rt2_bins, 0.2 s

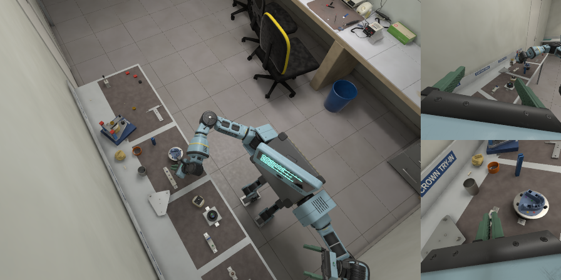R 596 -409 964, 42 -62 -67, -83 -56 1, 6. L 346 386 1272, 67 -74 -7, -71 -62 -33, 110. Base. Camera 779 183 2513, -28 -36 -89, -84 54 4

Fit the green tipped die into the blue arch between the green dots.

0 114 105 128 128 128 157 255 128 128 128 128 128 128 0 128 128 128
